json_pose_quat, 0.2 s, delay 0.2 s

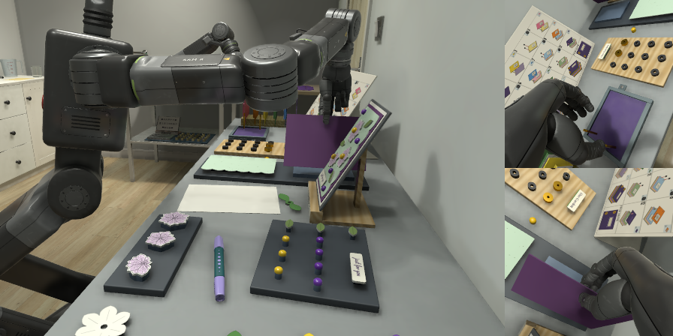R 573 -212 151, -20 -35 -91, 46 79 -40, 0, tips 15 40 123, 23 52 125, 6 53 124, -10 42 56, -22 42 51. L 516 305 163, 0 -1 -100, -48 88 -1, 44, tips 15 -17 124, 21 -76 125, 4 -76 126, -12 -77 122, -27 -79 109. Base. Camera 86 -994 325, 33 89 -32, 94 -34 3
{"right": {"position": [0.573, -0.212, 0.151], "rotation": [0.053, -0.255, -0.945, 0.200], "gripper": 0.000, "thumb": [0.015, 0.040, 0.123], "index": [0.023, 0.052, 0.125], "middle": [0.006, 0.053, 0.124], "ring": [-0.010, 0.042, 0.056], "little": [-0.022, 0.042, 0.051]}, "left": {"position": [0.516, 0.305, 0.163], "rotation": [0.000, -0.248, 0.969, -0.003], "gripper": 0.044, "thumb": [0.015, -0.017, 0.124], "index": [0.021, -0.076, 0.125], "middle": [0.004, -0.076, 0.126], "ring": [-0.012, -0.077, 0.122], "little": [-0.027, -0.079, 0.109]}, "base": [0.000, 0.000, 0.000]}

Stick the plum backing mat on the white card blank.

{"right": {"position": [0.547, -0.179, 0.165], "rotation": [0.046, -0.208, -0.955, 0.204], "thumb": [0.015, 0.048, 0.121], "index": [0.023, 0.049, 0.124], "middle": [0.006, 0.049, 0.123], "ring": [-0.010, 0.043, 0.056], "little": [-0.021, 0.042, 0.051]}, "left": {"position": [0.516, 0.306, 0.163], "rotation": [-0.001, -0.247, 0.969, 0.000], "little": [-0.027, -0.078, 0.109]}}
